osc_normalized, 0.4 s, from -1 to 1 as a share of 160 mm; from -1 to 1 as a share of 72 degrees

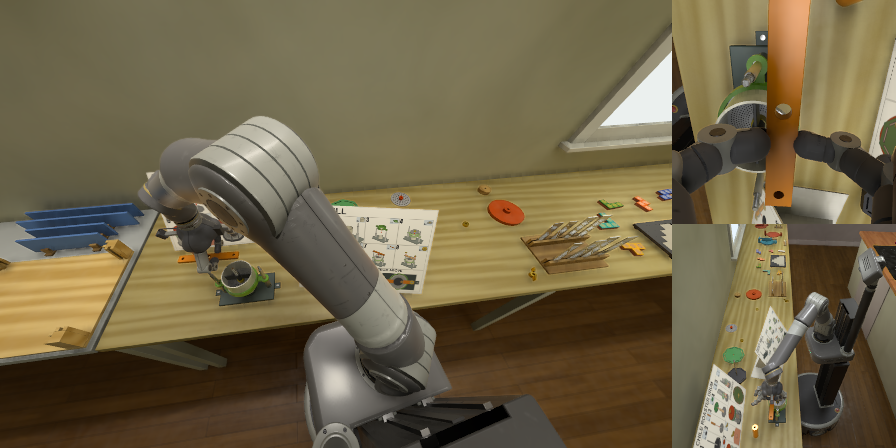R 469 400 197, 0 2 -100, 98 -19 0, 16, tips 0 -22 157, 30 102 174, 0 17 160, -30 95 176. Base. Head -16 52. Camera 13 137 825, 60 -17 -78, -28 -96 0

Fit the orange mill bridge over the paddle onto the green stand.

[-0.019, 0.065, -0.074, 0.000, 0.001, 0.035, 0.98, 0.000, 0.000, 0.000, 0.000, 0.000, 0.000, 0.000, 0.000, 0.000, 0.000, 0.000, 0.000, 0.000, 0.000, 0.000, 0.000, 0.000]
